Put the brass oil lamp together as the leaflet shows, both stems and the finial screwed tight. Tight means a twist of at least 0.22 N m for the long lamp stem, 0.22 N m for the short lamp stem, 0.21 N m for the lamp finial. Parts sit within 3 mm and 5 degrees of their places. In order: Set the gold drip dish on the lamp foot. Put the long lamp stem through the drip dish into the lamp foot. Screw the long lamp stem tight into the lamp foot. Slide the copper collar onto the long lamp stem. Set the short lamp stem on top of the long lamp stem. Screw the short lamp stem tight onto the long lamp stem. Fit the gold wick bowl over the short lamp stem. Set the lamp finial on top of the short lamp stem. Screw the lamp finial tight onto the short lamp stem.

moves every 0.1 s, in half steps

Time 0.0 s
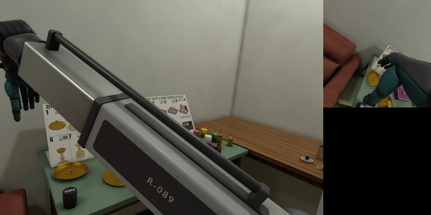C513 R398544391501600500451501587093t515490622i521603619m504605623r487605619l472601598e435504358

R502500502
R502496502
R500488502e500488502
R500476504e498476500
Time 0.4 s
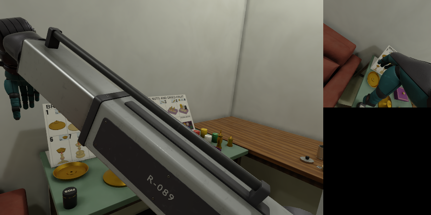C513 R398542391501600500451501587093t515490622i521603619m504605623r487605619l472601598e435503358

R500464504e498464500
R502456502e500456500
R502446502e500448500
R502444502e500446500
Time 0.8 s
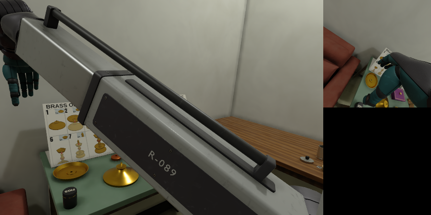C513 R398532391500600500451500587093t515490622i521603619m504605623r487605619l472601598e435494358

R500452504e498452500
R500456502e498456500
R502456502e500456500
R502456502e500456500
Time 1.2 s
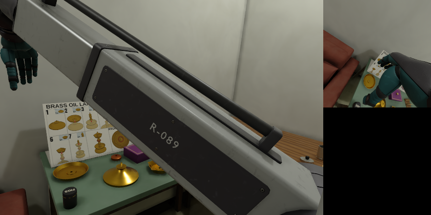C513 R398522391501600500451501587093t515490622i521603619m504605623r487605619l472601598e435483358

R502454504e500454500
R500454504e498454500
R500454504e498454500
R502454502e500454500
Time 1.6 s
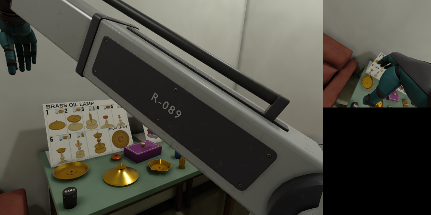C513 R398512391501600500451501587093t515490622i521603619m504605623r487605619l472601598e435473358

R502452502e500454500
R502458502e500458498
R500462504e498462500
R500462504e498462500
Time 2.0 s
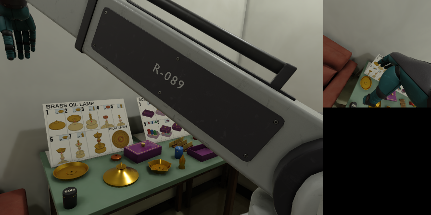C513 R398503391501600500451501587093t515490622i521603619m504605623r487605619l472601598e435464358

R502466502e500466500
R502476502e502474500
hold
hold
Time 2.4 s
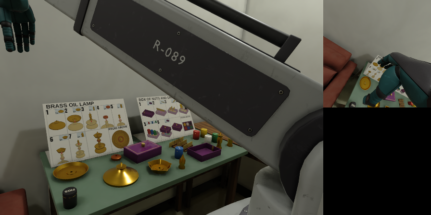C513 R398499391501600500451501587093t515490622i521603619m504605623r487605619l472601598e435459358

R502498502
hold
hold
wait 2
Ri501500500r500490503l500497501
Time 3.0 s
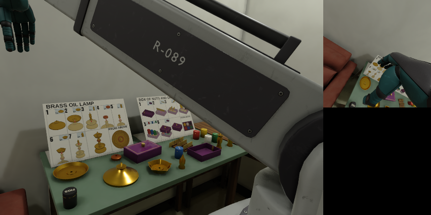C513 R398499391501600500451501587093t515490622i521603619m504605623r487605620l472601598e435459358

Ri502500500m501500500r500466500l501481506
Ri502500500m502500500r502439482l505453501
Rm502500500r503442465l509439479
Rr505462460l509453470
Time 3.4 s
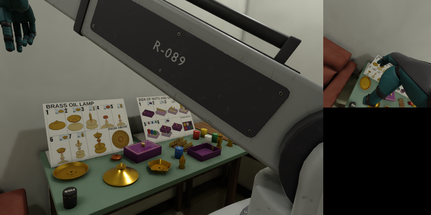C513 R398499391501600500451500587093t515490622i523603619m506605623r490540598l477545593e435459358

Rr503486474l507478475
hold
Rr500499495l502498496
B502495500
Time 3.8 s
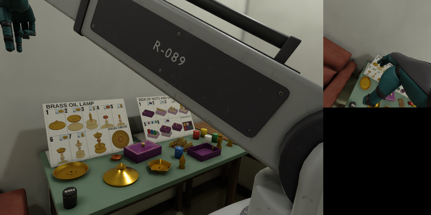C513 R398499391501600500451500587093t515490622i523603619m506605623r491531579l481533575e435459358

Rl501499497 B508483500
R504498508 B515469500
B520458500
Rl502500499 B522453501
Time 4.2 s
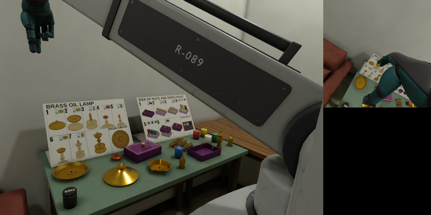C513 R408499404500600500451501587093t515490622i523603619m506605623r491531578l481532573e443459369

Rl501500499 B522454501
B519461500
B513472500
Rl501501499 B507486500
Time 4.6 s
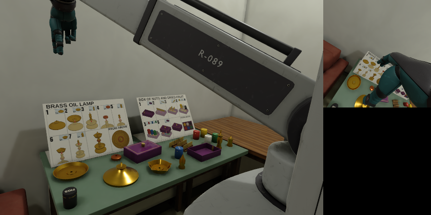C513 R417499417500600499451501587093t515490622i523603619m506605623r491531578l481532572e453459383

hold
hold
Rl501500500
hold
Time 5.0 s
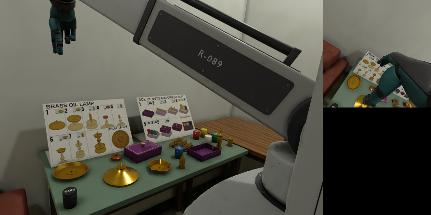C513 R416499417501600500451500587093t515490622i523603619m506605623r491531578l481532571e453459384

hold
R502500504
hold
hold
R502484504t500502500i500499500m500499500
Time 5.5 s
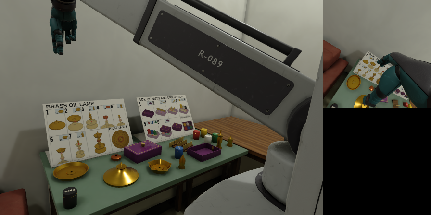C513 R417499417501600500451501587093t515490622i523603619m506605623r491531578l481532571e453459384

R502474504t500505500i500496501m500495500
R502484508500504500500t500508500i500493502m500492500
R502508514498510500500t500510500i500491503m500490500
R503538522498518500500t500511500i500491503m500489500
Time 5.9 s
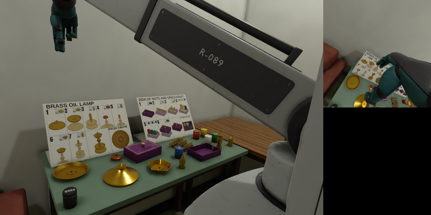C513 R417497419500600499456501590081t515500622i523595622m506596623r491531578l481532571e453457385

R503566528496524498500t500511500i500491502m500489500
R503586534496528498500t500511500i500492501m500489500
R503598538496530498500t500509500i500491501m500489500
R503602538496532500500t500507500i500490500m500489500
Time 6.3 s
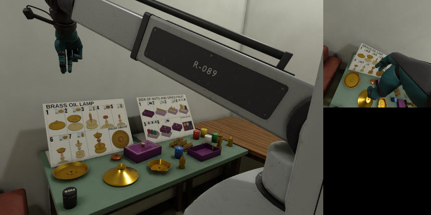C513 R417514424501600496473504596058t515511622i523586623m506583623r491531578l481532571e449470389

R503602536496532500500t500505500i500490500m500489500
R503602536498532500500t500505500i500492500m500489500
R505600536498530500500t500506500i500492500m500489500
R505602536496530500500t500507500i500491500m500495500
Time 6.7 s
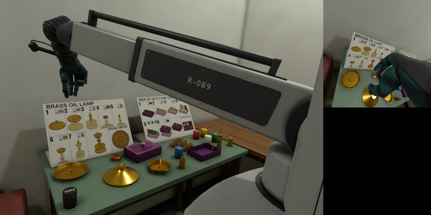C513 R418538432500600493499507600036t515519622i523573623m506568623r491531578l481532571e444489395

R505602538496532500500t500507500i500492500m500495500
R503600536496532500500t500508500i500492500m500496500
R503600536496532500500t500509500
R505600536496530500500t500505500
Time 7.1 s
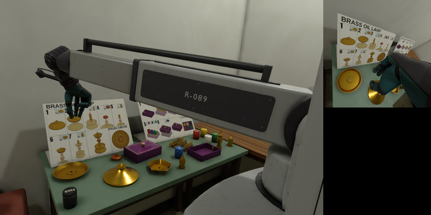C513 R418561440498600491522510597020t515529622i523564623m506564623r491531578l481532571e439507403

R505602536496530502500t500505500
R505600536496532502500t500504498i500497499m500497499r500500499l501500499
R505600536496532502500t500502500i501500500m501500500r501500500l501500500
R505602536498530502500r501500500
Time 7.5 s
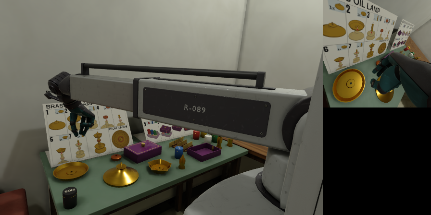C513 R419583447494599489544513589015t515532622i524562623m506562623r492531578l481532571e434525411

R505600536498530502500i500501500m500501500r500500501
R505594534496530502500r499500500
R503586530496528502500
R503568524498520502500
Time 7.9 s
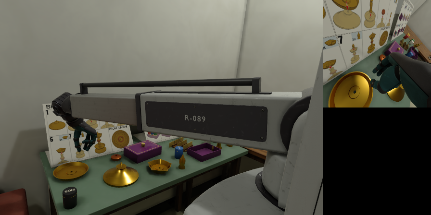C513 R420602453490599488561515577016t515532622i524563623m506563623r491531578l482532571e431542420

R503546518500514502500
R504522508
R502506502500502500500
hold
hold
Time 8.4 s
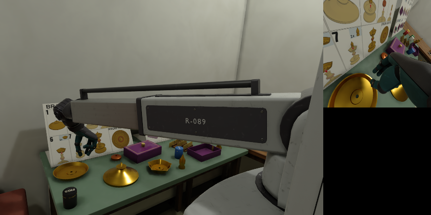C513 R420607455489599489565516575016t515532622i524563623m506563623r491531578l481532571e430548423

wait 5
R502498504
hold
hold
hold
R504502506
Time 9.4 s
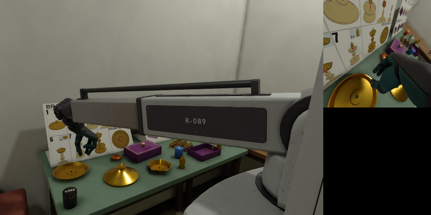C513 R420607455489599489565516575016t515532622i524563623m506563623r491531578l481532571e430548423

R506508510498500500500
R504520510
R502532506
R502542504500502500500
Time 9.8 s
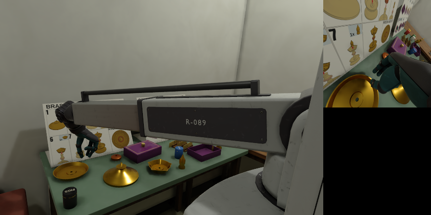C513 R421611456489599488565516574016t515532622i524563623m506563623r491531578l481532571e430551425

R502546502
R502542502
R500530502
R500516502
